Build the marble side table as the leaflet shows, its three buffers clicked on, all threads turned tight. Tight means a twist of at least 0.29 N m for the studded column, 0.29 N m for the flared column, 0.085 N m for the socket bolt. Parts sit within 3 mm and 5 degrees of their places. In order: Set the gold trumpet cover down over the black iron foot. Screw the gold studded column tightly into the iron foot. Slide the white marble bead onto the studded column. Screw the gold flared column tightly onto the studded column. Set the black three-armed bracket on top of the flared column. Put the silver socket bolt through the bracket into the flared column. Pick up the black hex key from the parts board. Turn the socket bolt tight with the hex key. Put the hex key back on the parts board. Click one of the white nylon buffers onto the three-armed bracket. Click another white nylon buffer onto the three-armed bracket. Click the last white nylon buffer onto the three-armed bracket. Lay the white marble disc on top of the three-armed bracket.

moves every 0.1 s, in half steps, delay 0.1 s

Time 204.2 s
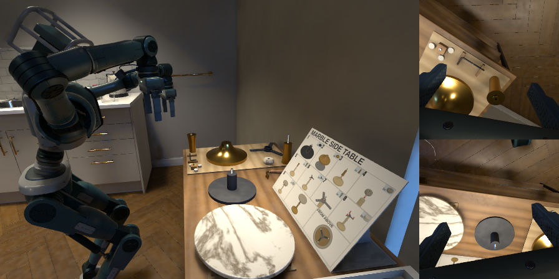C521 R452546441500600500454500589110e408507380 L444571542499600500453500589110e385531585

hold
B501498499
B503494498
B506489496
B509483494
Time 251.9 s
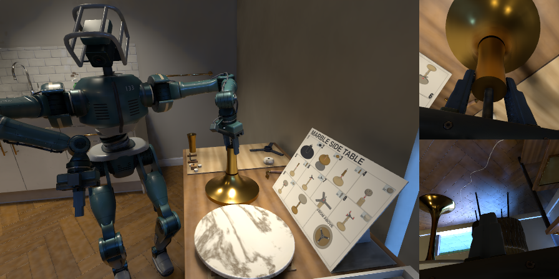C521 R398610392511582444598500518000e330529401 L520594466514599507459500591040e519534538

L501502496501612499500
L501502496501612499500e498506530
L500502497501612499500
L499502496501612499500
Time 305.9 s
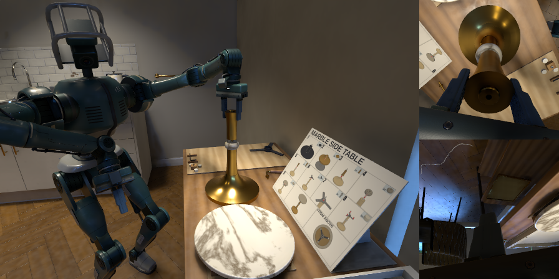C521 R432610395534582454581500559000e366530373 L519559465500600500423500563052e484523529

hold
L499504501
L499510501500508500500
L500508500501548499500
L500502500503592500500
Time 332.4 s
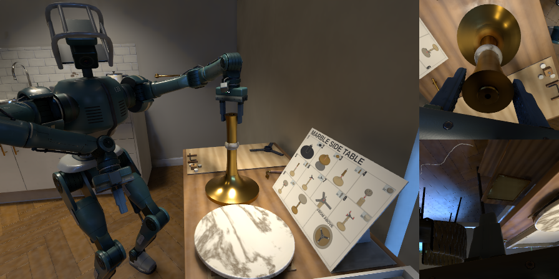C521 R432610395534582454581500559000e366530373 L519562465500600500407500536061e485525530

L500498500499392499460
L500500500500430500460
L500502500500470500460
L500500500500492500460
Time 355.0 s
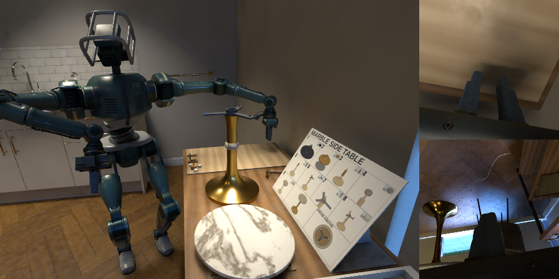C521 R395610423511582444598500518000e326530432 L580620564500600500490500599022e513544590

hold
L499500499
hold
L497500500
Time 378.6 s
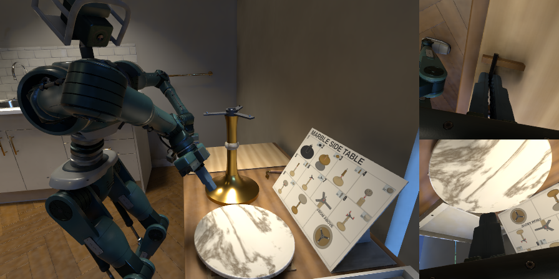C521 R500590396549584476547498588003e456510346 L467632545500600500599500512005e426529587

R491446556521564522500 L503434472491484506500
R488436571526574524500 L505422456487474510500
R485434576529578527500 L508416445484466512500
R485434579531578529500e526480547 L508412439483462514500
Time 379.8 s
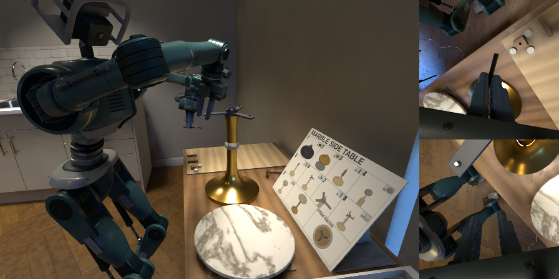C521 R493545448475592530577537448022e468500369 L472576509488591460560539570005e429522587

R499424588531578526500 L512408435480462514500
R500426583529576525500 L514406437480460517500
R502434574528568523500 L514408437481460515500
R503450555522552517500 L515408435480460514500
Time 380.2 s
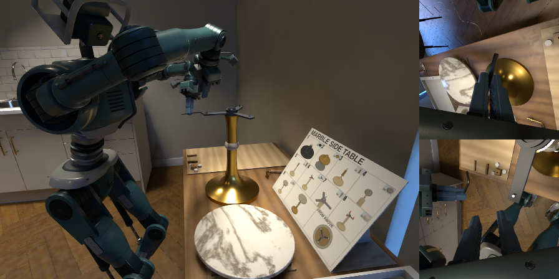C521 R494528467484577561529563428022e466496369 L475556495493583444532555577005e435518584

R501468535514534512500 L517408437480462514500e527470488
R501486518507518504500 L515410441480462514500
L514418445481466512500
R501500499500500500500 L511438459487474510500
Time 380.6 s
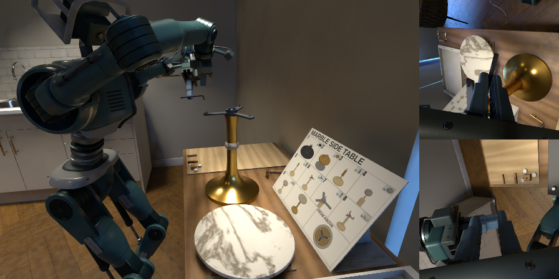C521 R494522474493571570507571430022e465493369 L479536481503574433504567574005e441512581

L507462473491484506500
L504482487494492503500
hold
hold
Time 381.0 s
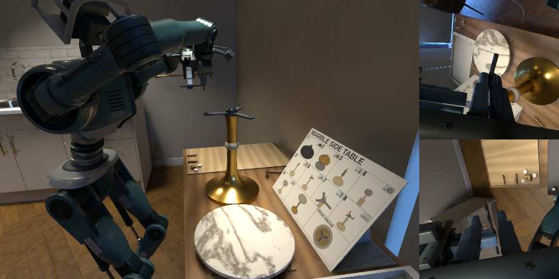C521 R494522473493571570507571430022e465493369 L480528476507570429493571570005e443510580

L500500500
R499502501
R498508510
R498516518
R498522527
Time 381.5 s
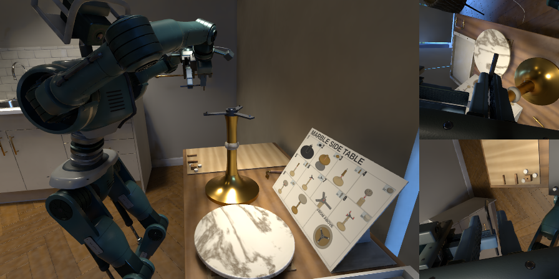C521 R494523475493571570507571430022e466493370 L480528476507570429493571570005e443510580

R498524530
R498520521
R500512511
R500506506
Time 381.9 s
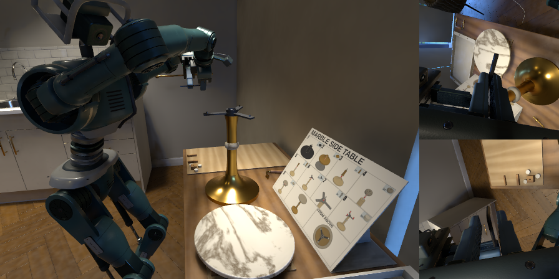C521 R494527480493571570507571430022e468494374 L480528476507570429493571570005e443510580

hold
R500500500
R499500499500500500478
hold
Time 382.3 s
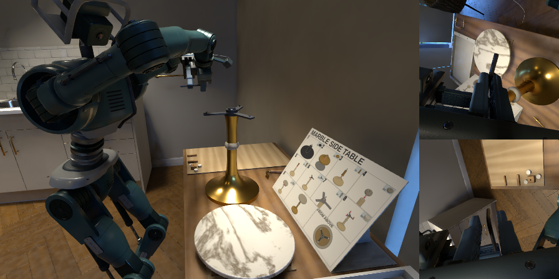C521 R493528481493571570507571430018e468495374 L480528476507570429493571570005e443510580

R500498500
hold
hold
hold
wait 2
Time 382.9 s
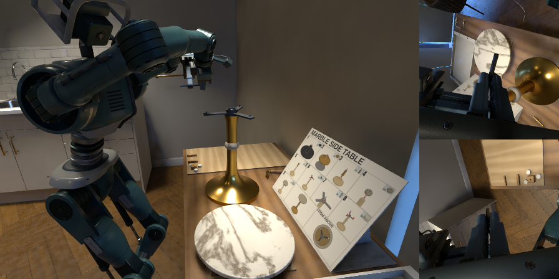C521 R493528481493571570507571430004e468494374 L480528476507570429493571570005e443510580

L500500500500500500521
R500500500
hold
hold
hold
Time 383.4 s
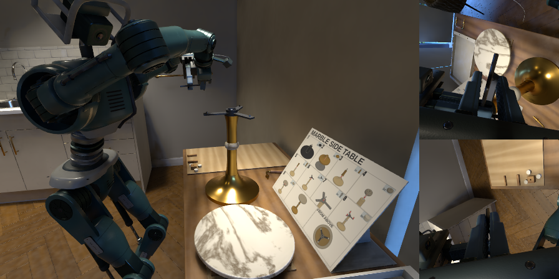C521 R493528481493571570507571430004e468494374 L480528476507570429493571570026e443510580

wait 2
L500498503
L498492510
L498482518
R500500500500498497500 L497474525
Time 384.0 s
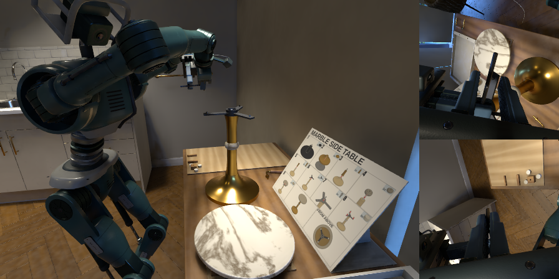C521 R494528481493571570507571430004e468495374 L480526478507570429493571570026e442510580

R503500500500494494500 L495468532
R507500499502484484500 L497470531
R513502496503468469500 L498478521
R518504493506452455500 L498488510
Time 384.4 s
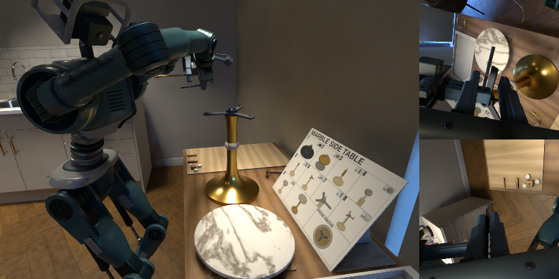C521 R495528480493571570521570431004e468495374 L479521484507570429493571570026e439511582

R523504492507440444500 L499496504
R527506491507434438500
R527506491507432435500e510530504 L500500500
R527504491507432435500
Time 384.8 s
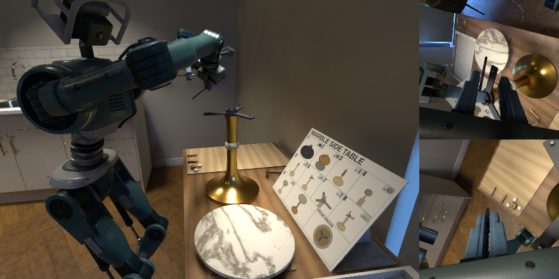C521 R501529478493571570580546462004e472505374 L479520485507570429493571570026e438511582

R527504491508432434500
R526504492508432434500
R527504491505432434500
R527504491504430435500
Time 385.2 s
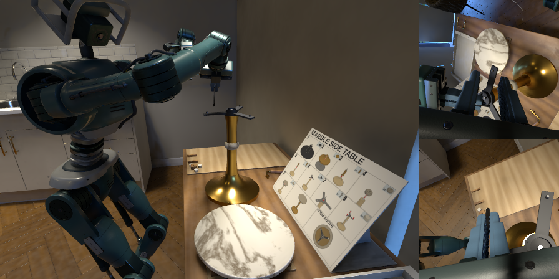C521 R507531475493571570599498511004e473511375 L479520485507570429493571570026e438511582

R527506491504430435500
R526508489497430442500
R526510483482428450500
R526510481467428457500
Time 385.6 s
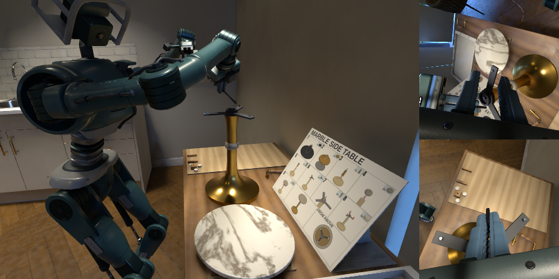C521 R512533472489577563570461560004e475513382 L479520485507570429493571570026e438511582

R527510479454430461500
R527510476445432464500
R530510474444432465500
R529510475448440469500
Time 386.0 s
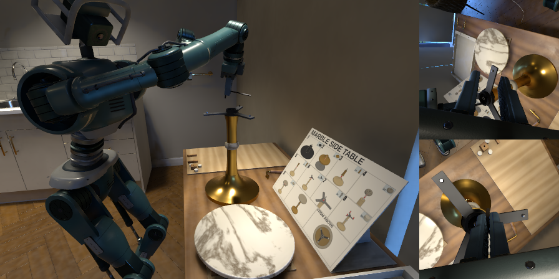C521 R518536468489596524517478596004e475503402 L479520485507570429493571570026e438511582

R524514479458452474500
R517516486472468483500
R510516493486484491500
R503512497494494497500
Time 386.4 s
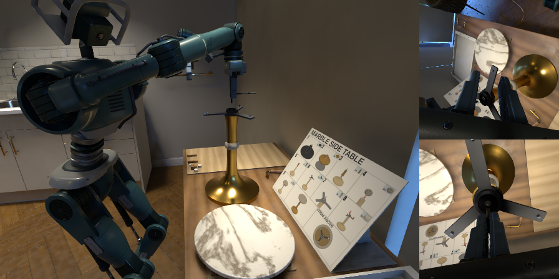C521 R522539465499600501489499599004e473501410 L479520485507570429493571570026e438511582

R500506500499498499500
hold
hold
R497508500
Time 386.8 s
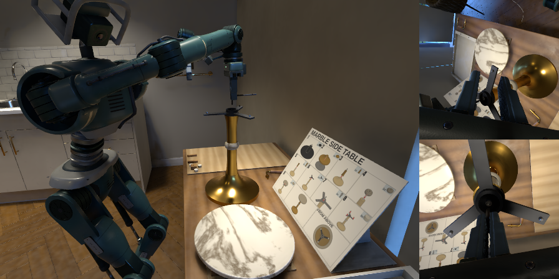C521 R522540465500600500489500599004e473501410 L479520485507570429493571570026e438511582

R496516501
R499518501
R499516501
R500512500
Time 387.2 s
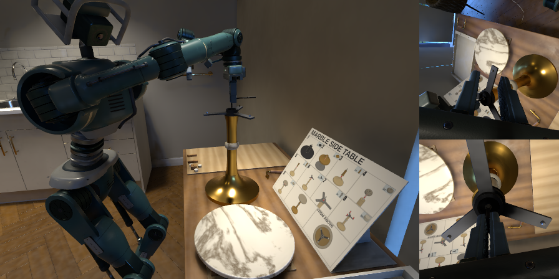C521 R521543465500600500489500599004e474503409 L479520485507570429493571570026e438511582

R500510500
R500510500
R500510500
hold
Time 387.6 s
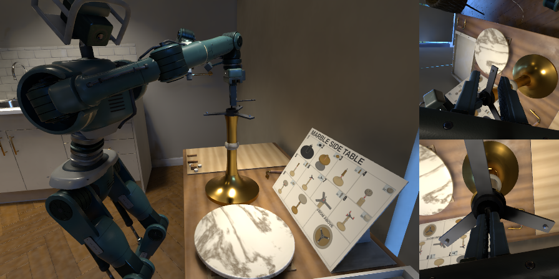C521 R521545465500600500489500599004e474503408 L479520485507570429493571570026e438511582

hold
hold
R500506497500542500500
R499506496501586499500
R499506496503602497500
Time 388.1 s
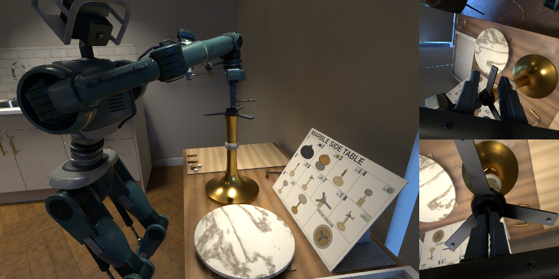C521 R521545464500600500521500598004e474503408 L479520485507570429493571570026e438511582

R499506496503602497500
R499506496503604500500e497490494
R497506497501602499500 L501500501
R496506499503602497500
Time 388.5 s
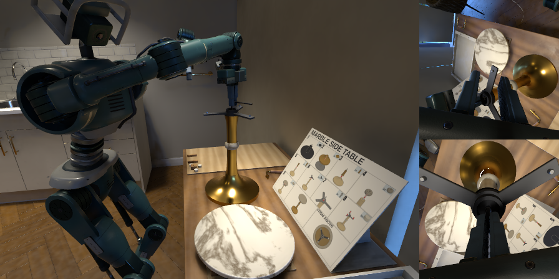C521 R520545463500600500583500555004e474501407 L479520485507570429493571570026e438511582

R496506499503604497500
R497508500503604497500
R497508500501604499500
R497508500501604499500
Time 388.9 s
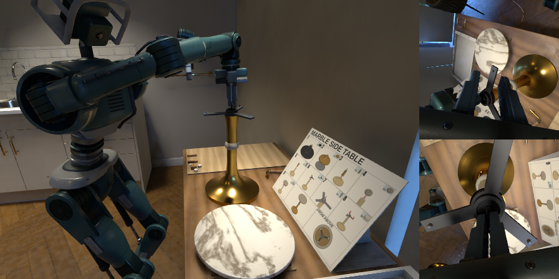C521 R519545463500600500598500480004e473500405 L479520485507570429493571570026e438511582

R499508501503604497500
R499508501501604496500
R500508503500598497500
R501508501501574499500
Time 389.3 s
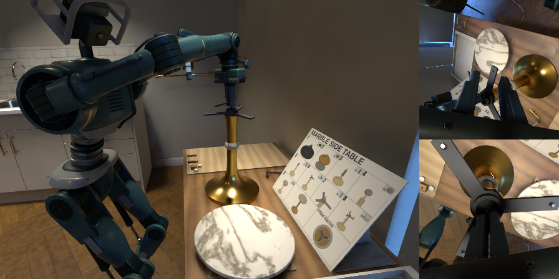C521 R518545464500600500557500418004e473498405 L479520485507570429493571570026e438511582

R501508501501550499500
R503508500500538500500
R503508500499536499500
R503508500499536499500
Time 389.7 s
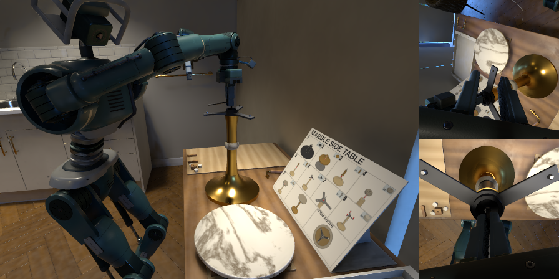C521 R518545464500600500527500404004e473497406 L479520485507570429493571570026e438511582

R503508500501538499500
R503508500501562499500
R504508501500590497500
R504508501500602497500
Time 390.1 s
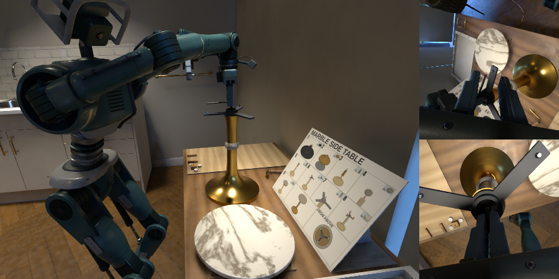C521 R518545465500600500481500402004e472496406 L479520485507570429493571570026e438511582

R506508500500600497500
R506508500501574499500
R506508497500550500500
R506508497499538499500
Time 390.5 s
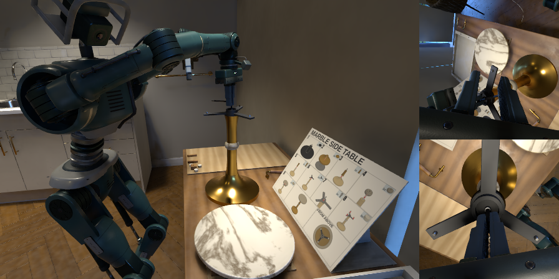C521 R518545466500600501431500428004e472495408 L479520485507570429493571570026e438511582

R504508496499534499500e496490504
R504508496499534499500e497492503
R504508496499540499500
R507508496499564499500
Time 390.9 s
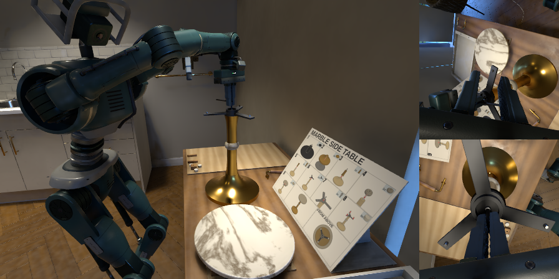C521 R519545466500600501414501449004e471494408 L479519485507570429493571570026e438511582

R507508496500590497500
R509508494500602497500
R507508493500596497500
R504508493499558499500
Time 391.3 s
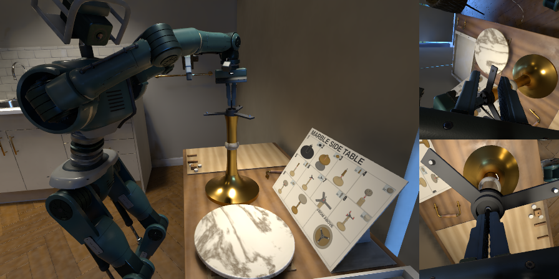C521 R520545467501600501401500516004e470492410 L479520485507570429493571570026e438511582

R503508494499522501500
hold
hold
R500500494497492500500
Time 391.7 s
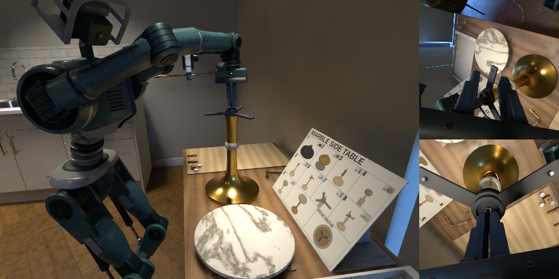C521 R520545467500600501403500526004e470492410 L479520485507570429493571570026e438511582

R500492494497480500500
R500490494496448501500
R497494494496416501500
R494500500497396503500
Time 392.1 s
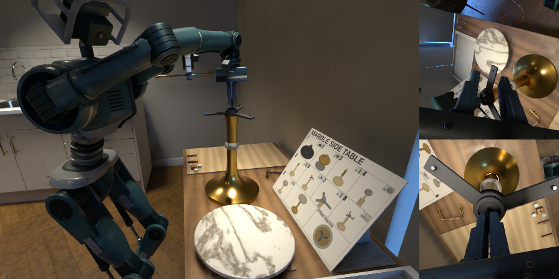C521 R519544466500600500401500487004e470493410 L479520485507570429493571570026e438511582

R496500499499390504500
R496500499499386504500
R496500496499384501500
R497500494499382501500
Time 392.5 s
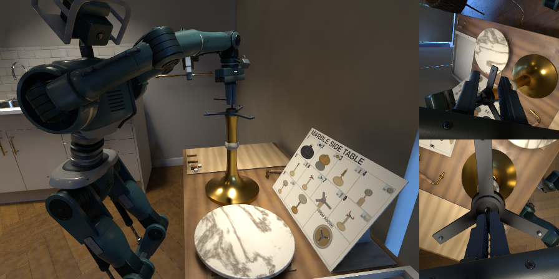C521 R519544465500600500446500416004e471495407 L479520485507570429493571570026e438511582

R499500496497384503500
R500500497497384503500
R501500496497384503500
R503500494497384503500
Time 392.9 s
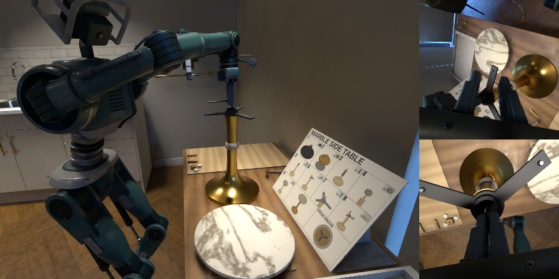C521 R519544464500600500531500405004e473497406 L479520485507570429493571570026e438511582

R503498497497384503500
R504500499497382503500
R504500499497382503500
R504500499497384503500
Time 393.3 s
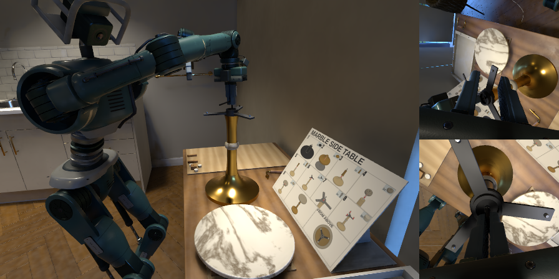C521 R519544463500600500589500455004e473499405 L479520485507570429493571570026e438511582

R506500500497384503500
R504500501496384504500
R506498503497384503500
R506498503497384503500
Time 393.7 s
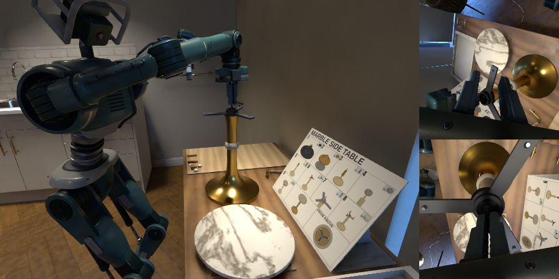C521 R520544463500600500591500541004e474501406 L479520485507570429493571570026e438511582

R501500504497382503500
R503500506497382503500
R503500506497384503500
R500500506497384503500
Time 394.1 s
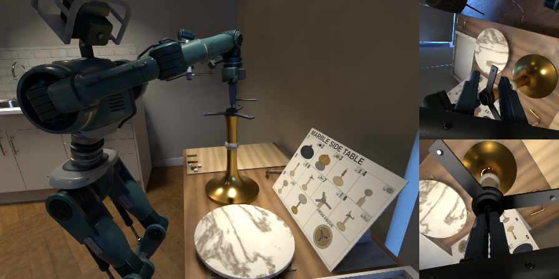C521 R521544464500600500515500599004e474503408 L479520485507570429493571570026e438511582

R499500504497392503500
R500504503499432501500
R499508501
R500510500500496500500
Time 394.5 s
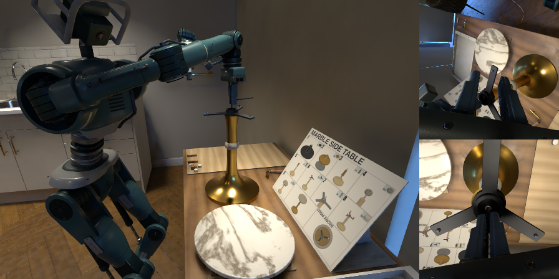C521 R521545465500600500464500593004e474504409 L479520485507570429493571570026e438511582

R500510500
R500510500
hold
hold
R500506497500546500500
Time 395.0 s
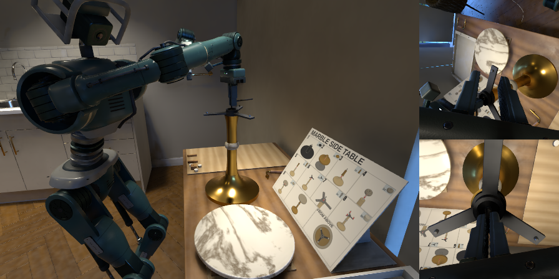C521 R521545465500600500463500593004e474504408 L479520485507570429493571570026e438511582

R501506496501592499500
R500506494503608497500
R500506494503610497500
R499506496501608499500e496488496
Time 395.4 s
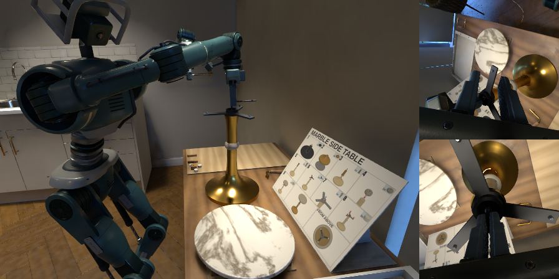C521 R521545464500600500527500596004e474503407 L479520485507570429493571570026e438511582

R499506496501608499500
R497506497503608497500
R497506497503604497500
R497506497501580499500
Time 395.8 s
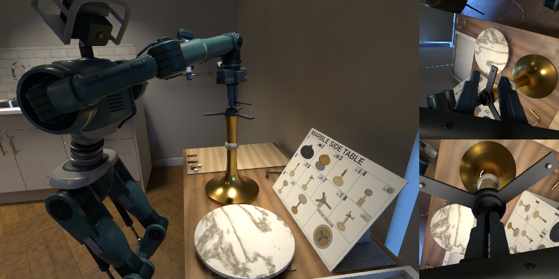C521 R520545463500600500588500547004e474501406 L479520485507570429493571570026e438511582

R499506499501550499500
R500506500500540500500
R500506500500538500500
R500506500500536497500
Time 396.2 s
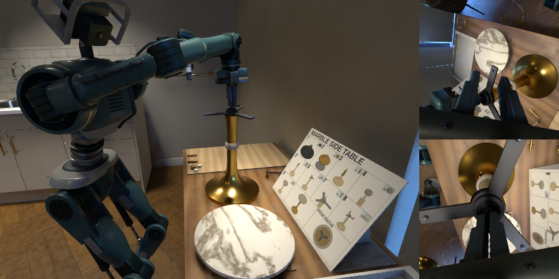C521 R520545463500600500599500512004e474501405 L479520485507570429493571570026e438511582

R500508500500542497500
R499508499501568499500
R497508500501594499500
R497508500501606499500
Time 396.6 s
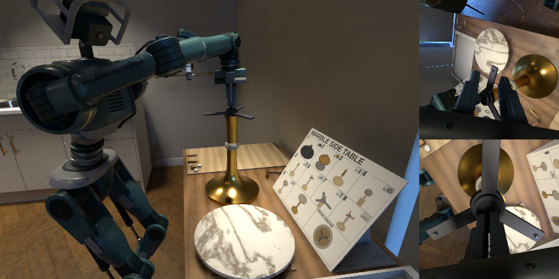C521 R519545463500600500597500475004e473500405 L479520485507570429493571570026e438511582

R499508501501610499500
R499508501500610497500
R500508503500608497500
R501508501500608497500
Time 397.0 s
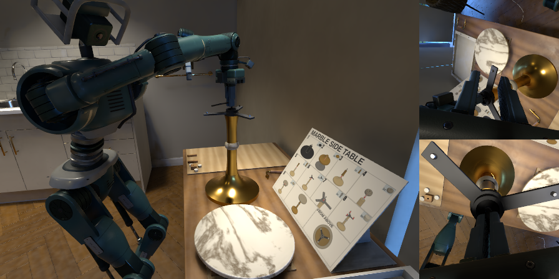C521 R518545464500600500548500412004e473498405 L479520485507570429493571570026e438511582

R501508501503610497500
R504508501503610497500
R504508501500606497500
R504508499499580499500
